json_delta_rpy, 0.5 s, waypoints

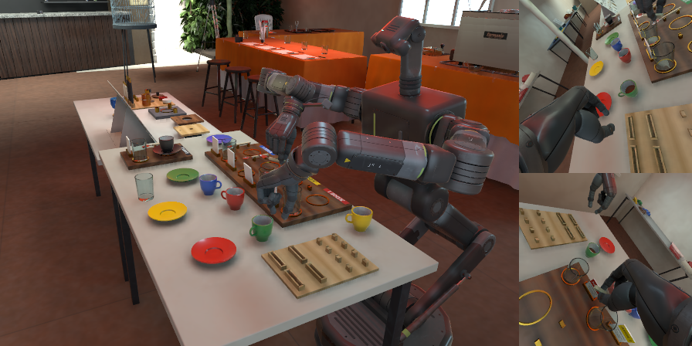R 446 -88 157, 3 0 -100, 88 48 3, 0, tips 15 39 124, 16 57 126, 6 44 66, -10 42 59, -21 41 54. L 619 182 155, 0 -1 -100, -36 93 -1, 8, tips 15 -30 125, 15 -63 126, 6 -44 74, -10 -40 66, -22 -39 60. Base. Camera 1053 900 622, -43 -81 -40, -89 46 1

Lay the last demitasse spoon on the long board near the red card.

{"right": {"position": {"x": -70.5, "y": -11.0, "z": -14.7}, "rotation": {"roll": 0.3, "pitch": -0.6, "yaw": 33.8}, "thumb": {"thumb_x": 1.2, "thumb_y": 7.0, "thumb_z": -2.1}, "index": {"index_x": 0.8, "index_y": -6.5, "index_z": -1.9}, "middle": {"middle_x": -0.1, "middle_y": -0.1, "middle_z": -0.2}, "ring": {"ring_x": 0.7, "ring_y": -0.5, "ring_z": 0.5}, "little": {"little_x": 0.5, "little_y": -0.1, "little_z": 0.0}}, "left": {"position": {"x": 0.1, "y": -0.3, "z": -0.1}, "thumb": {"thumb_x": 0.0, "thumb_y": 0.1, "thumb_z": 0.1}, "index": {"index_x": -0.3, "index_y": -0.5, "index_z": 0.0}, "middle": {"middle_x": -0.1, "middle_y": -0.1, "middle_z": -0.7}, "ring": {"ring_x": -0.1, "ring_y": -0.2, "ring_z": -0.1}, "little": {"little_x": 0.2, "little_y": 0.0, "little_z": 0.1}}, "base": {"forward": 0.0, "left": 0.1, "turn_left": 0.0}}
